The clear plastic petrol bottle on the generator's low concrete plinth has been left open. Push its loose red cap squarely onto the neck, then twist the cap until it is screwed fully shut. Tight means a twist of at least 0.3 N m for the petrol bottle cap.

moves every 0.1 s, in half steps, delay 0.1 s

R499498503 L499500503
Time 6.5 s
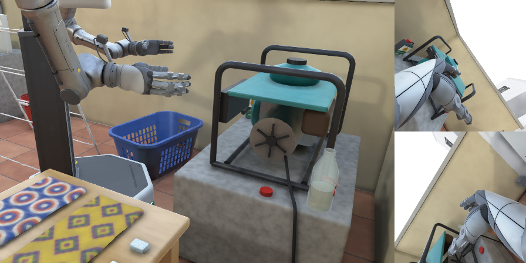C522 R486545467585502553552510415103t509490633i525612635m507613635r489613631e418474421 L458547614539490408408502461104t509510633i525388635m507387635r489387631e335533671

Ri499500500m500498500
Ri497500500m499479498r500489501
Ri494500500m498453484r499455493
R500498500i493500499m500443458r499437468 L500500500
Rm501460455r500449443
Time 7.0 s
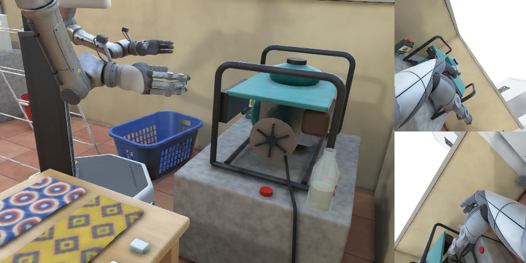C522 R486545467585502553552510415093t509490633i521612635m505587631r488594632e418474421 L458547614539490408408502461104t509510633i525388635m507387635r489387631e335533671

Rm502484469r500478451
Rr501496478
Rm500499493r501500493
Rm500500495r501500497
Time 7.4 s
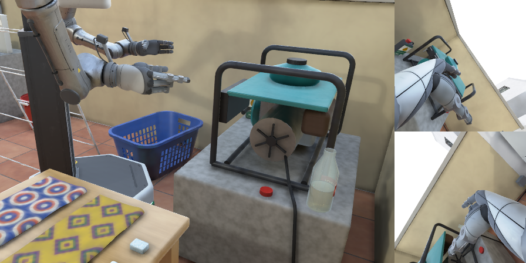C522 R486544467585502553552510415073t509490633i517612634m507547586r488543574e418474421 L458547614539490408408502461104t509510633i525388635m507387635r489387631e335533671

hold
L499498503e506492520
Le510488533
Le515486537
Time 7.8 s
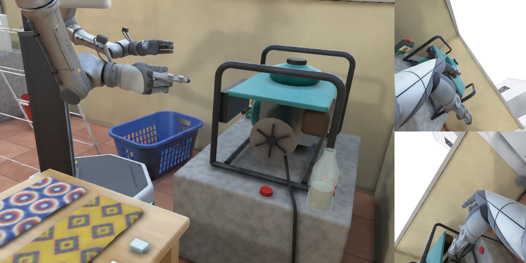C522 R486545467585502553552510415073t509490633i517612634m507547581r489543572e418474421 L458547614539490408408503461104t509510633i525388635m507387635r489387631e336533673

Le516486537
Le517484538
Le520484539
Le523482540
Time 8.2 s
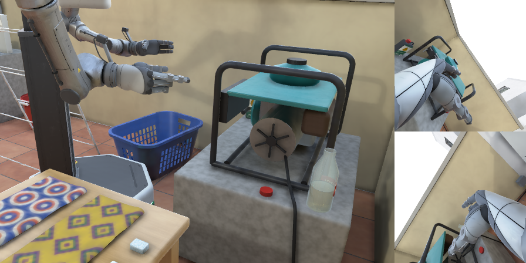C522 R486545467585502553552510415073t509490633i517612634m507547581r489543571e418474421 L458547614539490408408502461104t509510633i525388635m507387635r489387631e340529682

Le526480543
Le533478546
Le540476552
Le549472556
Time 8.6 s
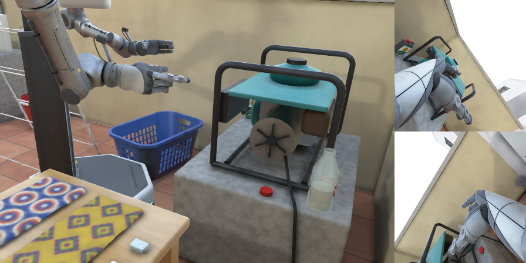C522 R486544467585502553552510415073t509490633i517612634m507547581r489543571e418474421 L458547614539490408408502461104t509510633i525388635m507387635r489387631e344526689

L500500500e557470559
Le567466560
Le576464560
Le583464557
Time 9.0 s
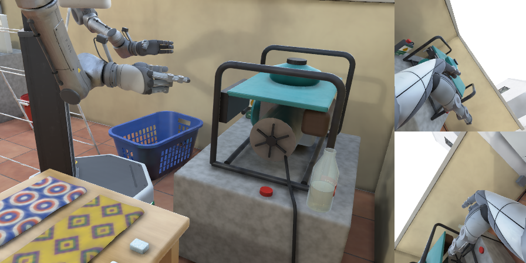C522 R486544467585502553552510415073t509490633i517612634m507547581r489543571e418474421 L458547614539490409408502460104t509510633i525388635m507387635r489387631e355520701

R500500500502502499500t500503501i499493502 L500498500t500499500i500501500m500501500r500501500e583466548
R518496491519508497500t501507501i500490502 L504496487t501495501i500505501m500505500r500505500e559486524
R539492480544516493500t502510501i500488501 L512496471503500501500t501494500i500506500e533510499
R560490467571526489500t502510500i500489500 L522494451506500504500t501496500m500505500r500505500
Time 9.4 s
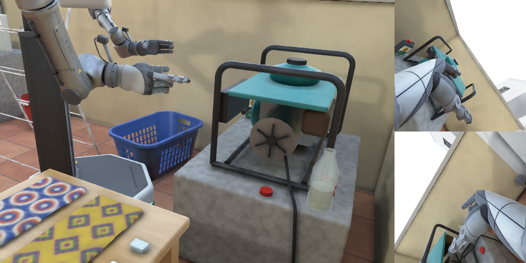C522 R488544466586499551550514415067t509493634i516606636m507547581r489543571e418475422 L459547613539490409408502460102t509508634i525390635m506389635r489389631e370514710

R574490456589532486500t502509500i500491500 L530492440509498504500t500492501i500504501m500502500
R577492452599536483500t502509500i500497500 L533490432509498504500t500499500i500501500m500502500
R572494452602536480500t501503500i500497500 L532492430509498504500t500501500i500499500
R563500457602536475500t501503500 L530492431509498504500i500499499
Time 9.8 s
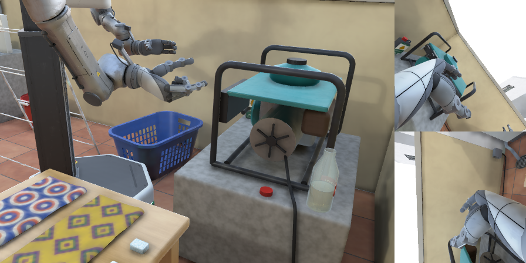C522 R503541457592468522537558427048t511506634i516594636m507547581r489543571e418481423 L465546601541496409409502459089t510500634i525396636m506394635r489393631e376522705

R558504459601536473500i500497500 L531492433509498504500i500499500
R553510464601536473500t501513499i501487499m500500497r500500498 L531492433510498506500
R550512470600536471500t500500499i500500499m500500499r500501500e494554519 L531492433510498506500
R545518479598536468500t500498500i500504500r500500501e495564525 L530492431509498504500
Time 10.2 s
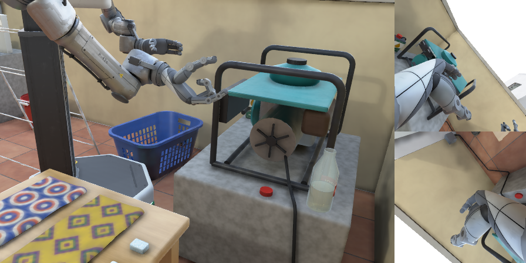C522 R516542445581456462540590480035t513514634i517585635m507547579r489543570e415495427 L473544585543504410410501457093t510503634i525394636m506394635r489393631e396531696

R542520485598536468500m500500501r500500501 L530492431509498504500
R540522495599538465500m500500501 L531490433509498504500
R540522504597538466500 L531490433509498504500
R539522516597540466500 L531492433509498504500
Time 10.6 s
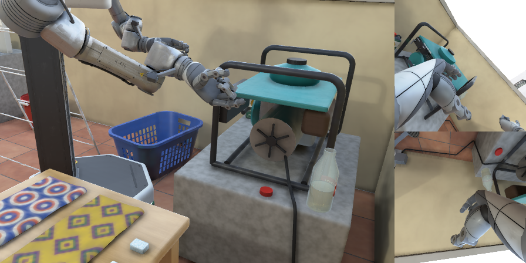C522 R524547440560478423558578523044t512509634i517592635m507547580r489544572e414507432 L479543572544510411410500456093t510503634i525394636m506394635r489394631e408536688

R540520522595540467500 L530492431510498506500
R541518533595540465500e518580562 L530490431510498506500
R541516540595542465500 L530490431509498504500
R543510550595542467500 L531492433509498504500
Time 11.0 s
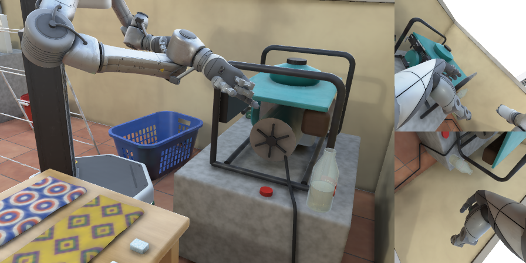C522 R532554444535527410583536543044t512509634i517592636m507547580r489544572e416524444 L486542558545517412411500454093t510503634i525394636m506394635r489394631e422540675

R544504556595544470500 L531490433509496504500
R547496561593544471500 L531490433509496504500
R547488566594546472500 L531490433509498504500
R550480571596546476500 L531492433509498504500
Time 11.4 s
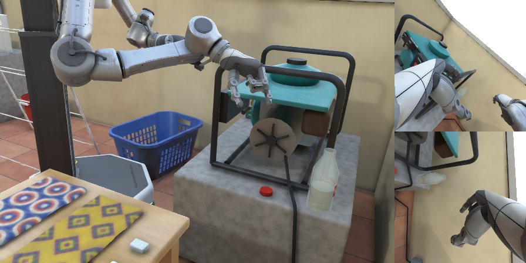C522 R541558456521576438597492522044t512509634i517592636m507547580r489544572e424540461 L493541543546524415412500452093t510503634i525394636m506394635r489394631e433541659

R551472573595546479500 L531490433509498504500e548488422
R552462575594546481500 L530490431509496504500e545486421
R549456574593546484500e577524598 L531490433509496504500
R543454566587542489500 L527492439507498505500
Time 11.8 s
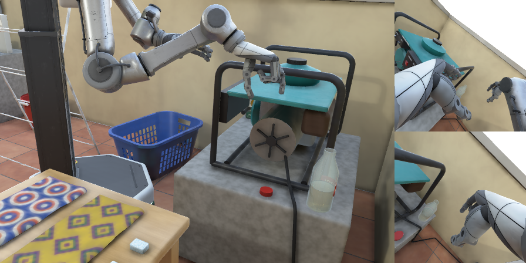C522 R552554473522597494594477476044t512509634i517592636m507547580r489544572e438550483 L500540529547531417413500451093t510503634i525394636m506394635r489394631e443539643

R535454556575536493500 L521492449506498504500e536474443
R527462545556526496500 L516492461505498502500e539470458
R519472533541520497500 L511494472e534472469
R509484518521512498500 L506496486503500501500
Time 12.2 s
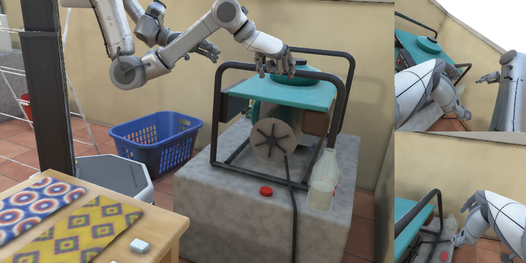C522 R560545487532586539583495445044t512509634i517592636m507547580r489544572e451552499 L506539518547536420414500449093t510503634i525394636m506394635r489394631e450535631

R501490506506504499500
L496498502
hold
hold
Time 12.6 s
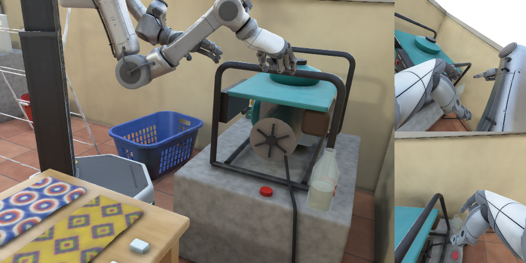C522 R562543490534582546580500440044t512509634i517592636m507547580r489544572e454552503 L507539516547537420414500449093t510503634i525394636m506394635r489394631e452533629

R498498501500500500500
hold
R496496502 L496496502
hold
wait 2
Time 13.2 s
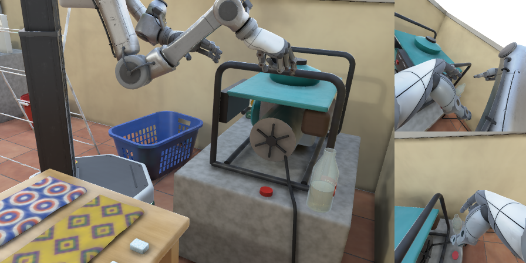C522 R561543490534582546580500440044t512509634i517592636m507547580r489544572e454552503 L506539516547537420414500449093t510503634i525394636m506394635r489394631e452533629

L499500503
R498502501e502506499 L498504501e502504499
R498510501e502514499 L498512501e502512499
R498518501e502522499 L496520502e502522499
R498526501e503528501 L496526502e500528500
